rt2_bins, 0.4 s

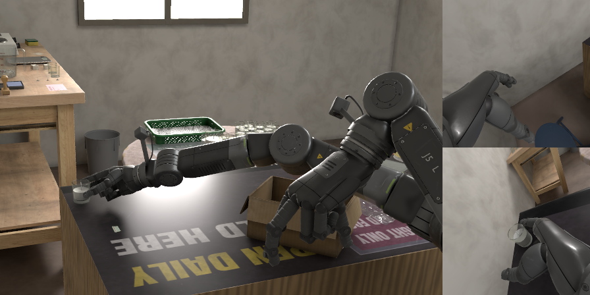R 659 -783 46, 93 0 -36, -7 -98 -19, 96, tips 15 3 124, 23 124 115, 4 123 121, -10 40 66, -21 39 59. L 497 -20 237, 0 0 -100, -100 0 0, 96, tips 15 12 123, 23 -106 124, 6 -106 125, -10 -40 66, -21 -39 60. Camera 916 625 618, -38 -87 -31, -92 39 3

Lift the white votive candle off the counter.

0 130 126 126 121 132 127 0 128 128 128 128 128 128 128 128 128 128 128 128 128 128 128 128 128 128 128 128 128 0 128 128 128 128 128 128 128 128 128 128 128 128 128 128 128
